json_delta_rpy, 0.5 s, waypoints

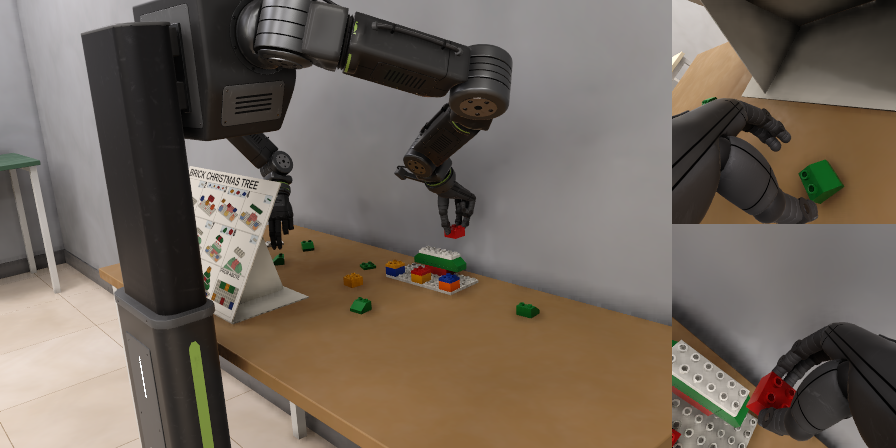R 520 -112 125, 0 0 -100, 100 4 0, 26, tips 12 18 105, 19 56 105, 5 56 105, -8 35 47, -18 35 43. L 329 320 61, 0 0 -100, 56 83 0, 56, tips 12 -5 104, 20 -74 105, 6 -74 106, -9 -34 56, -18 -33 50. Base. Camera -491 -1044 506, 58 78 -25, 79 -61 -8

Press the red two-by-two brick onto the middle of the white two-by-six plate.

{"right": {"position": {"x": -0.9, "y": 54.0, "z": -33.6}, "rotation": {"roll": 0.2, "pitch": -0.5, "yaw": 0.8}, "grip": 0.14, "thumb": {"thumb_x": 2.2, "thumb_y": 26.7, "thumb_z": -8.9}, "index": {"index_x": -1.5, "index_y": -13.7, "index_z": -4.1}, "middle": {"middle_x": -0.4, "middle_y": -12.7, "middle_z": -5.0}, "ring": {"ring_x": -0.2, "ring_y": -0.2, "ring_z": 0.2}, "little": {"little_x": 0.4, "little_y": -0.4, "little_z": 0.8}}, "left": {"position": {"x": 0.0, "y": 0.5, "z": -0.1}, "thumb": {"thumb_x": 0.0, "thumb_y": -0.3, "thumb_z": 0.0}, "index": {"index_x": 0.0, "index_y": -0.1, "index_z": 0.0}, "middle": {"middle_x": 0.0, "middle_y": 0.7, "middle_z": 0.0}, "ring": {"ring_x": 0.0, "ring_y": 0.0, "ring_z": 0.1}, "little": {"little_x": 0.2, "little_y": 0.0, "little_z": 0.0}}}
